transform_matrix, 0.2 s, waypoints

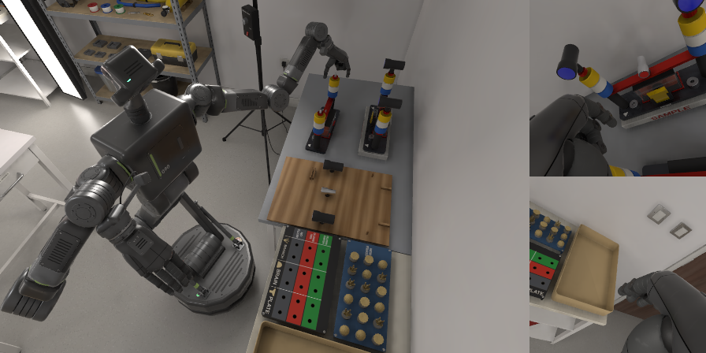R 381 -306 450, 0 0 -100, 100 0 0, 96, tips 15 -12 123, 21 106 124, 4 106 125, -13 107 122, -28 104 102. L 337 759 289, 0 0 -100, -84 -54 0, 57, tips 15 3 125, 15 -95 125, 6 -43 74, -10 -40 66, -22 -39 59. Base. Camera 743 -406 1126, -36 50 -79, 84 53 -5
right matrix: 0.002 1.000 0.004 0.381 1.000 -0.002 -0.004 -0.306 -0.004 0.004 -1.000 0.450; gripper: 0.096; thumb: 0.015 -0.012 0.123; index: 0.021 0.106 0.124; middle: 0.004 0.106 0.125; ring: -0.013 0.107 0.122; little: -0.028 0.104 0.102
left matrix: 0.537 -0.844 -0.004 0.337 -0.844 -0.537 -0.001 0.759 -0.001 0.004 -1.000 0.289; gripper: 0.057; thumb: 0.015 0.003 0.125; index: 0.015 -0.095 0.125; middle: 0.006 -0.043 0.074; ring: -0.010 -0.040 0.066; little: -0.022 -0.039 0.059
base: 0.000 0.000 0.000

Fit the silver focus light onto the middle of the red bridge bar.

right matrix: 0.001 1.000 -0.001 0.381 1.000 -0.001 0.001 -0.305 0.001 -0.001 -1.000 0.450
left matrix: 0.481 -0.877 -0.002 0.378 -0.877 -0.481 -0.006 0.666 0.004 0.005 -1.000 0.289; gripper: 0.045; thumb: 0.015 -0.004 0.125; index: 0.015 -0.088 0.126; middle: 0.006 -0.043 0.075; ring: -0.010 -0.040 0.065; little: -0.021 -0.039 0.059
